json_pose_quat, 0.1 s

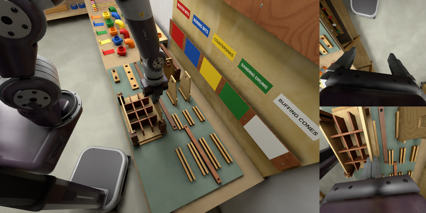R 240 -443 161, 0 0 -100, 50 -86 0, 5. L 375 173 301, 0 0 -100, 0 100 0, 94. Base. Camera -134 -513 679, 55 7 -83, 13 -99 0
{"right": {"position": [0.240, -0.443, 0.161], "rotation": [0.000, 0.965, 0.260, -0.001], "gripper": 0.005}, "left": {"position": [0.375, 0.173, 0.301], "rotation": [0.001, 0.000, -1.000, -0.001], "gripper": 0.094}, "base": [0.000, 0.000, 0.000]}

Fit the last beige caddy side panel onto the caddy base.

{"right": {"position": [0.240, -0.442, 0.159], "gripper": 0.000}, "left": {"rotation": [0.000, 0.000, -1.000, 0.000]}}
